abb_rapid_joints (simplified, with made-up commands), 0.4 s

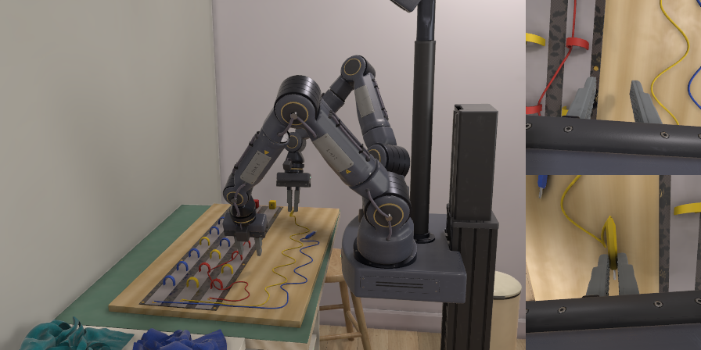R joints 46 24 25 116 -22 42 -95, 368 -303 870, 0 26 -97, 100 -2 0, 10. L joints 6 35 10 112 -1 33 -88, 425 105 876, 0 -42 -91, -100 2 0, 41. Torso joints 508. Base. Camera 64 1595 1478, 20 -95 -25, -98 -20 -3
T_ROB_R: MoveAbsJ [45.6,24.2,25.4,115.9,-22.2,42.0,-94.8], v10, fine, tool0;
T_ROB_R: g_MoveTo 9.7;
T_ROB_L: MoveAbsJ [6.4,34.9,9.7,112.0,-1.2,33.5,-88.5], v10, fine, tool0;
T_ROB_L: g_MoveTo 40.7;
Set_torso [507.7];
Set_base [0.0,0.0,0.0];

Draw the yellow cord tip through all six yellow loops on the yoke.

T_ROB_R: MoveAbsJ [28.4,30.6,24.8,114.6,-27.6,39.4,-73.9], v300, fine, tool0;
T_ROB_R: g_MoveTo 0.0;
T_ROB_L: MoveAbsJ [22.0,32.1,12.3,109.4,0.4,40.6,-102.9], v300, fine, tool0;
